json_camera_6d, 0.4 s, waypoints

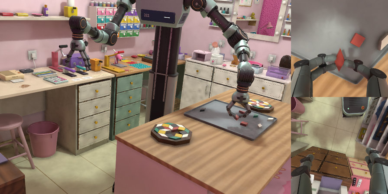R -380 -175 1568, -9 94 33, 91 21 -36, 126, tips 0 -75 146, 12 74 147, -12 74 147. L 496 109 1524, -8 94 33, 97 15 -19, 16, tips 0 18 130, 12 -15 131, -12 -14 131. Base. Camera 629, 8 -94 -33
{"right": {"position": [-0.380, -0.175, 1.568], "rotation": [0.406, -0.271, 0.873, 0.910, 0.209, -0.358], "gripper": 0.126, "thumb": [0.000, -0.075, 0.146], "index": [0.012, 0.074, 0.147], "middle": [-0.012, 0.074, 0.147]}, "left": {"position": [0.496, 0.109, 1.524], "rotation": [0.224, -0.301, 0.927, 0.971, 0.150, -0.186], "gripper": 0.016, "thumb": [0.000, 0.018, 0.130], "index": [0.012, -0.015, 0.131], "middle": [-0.012, -0.014, 0.131]}, "base": [0.000, 0.000, 0.000]}

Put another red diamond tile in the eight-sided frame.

{"right": {"position": [-0.385, -0.172, 1.566], "rotation": [0.406, -0.274, 0.872, 0.910, 0.206, -0.359], "gripper": 0.126, "thumb": [0.000, -0.075, 0.146], "index": [0.012, 0.074, 0.147], "middle": [-0.012, 0.074, 0.147]}, "left": {"position": [0.492, 0.109, 1.521], "rotation": [0.224, -0.304, 0.926, 0.971, 0.147, -0.187], "gripper": 0.001, "thumb": [0.000, 0.010, 0.126], "index": [0.012, -0.008, 0.128], "middle": [-0.012, -0.008, 0.127]}, "base": [0.032, -0.019, -0.180]}
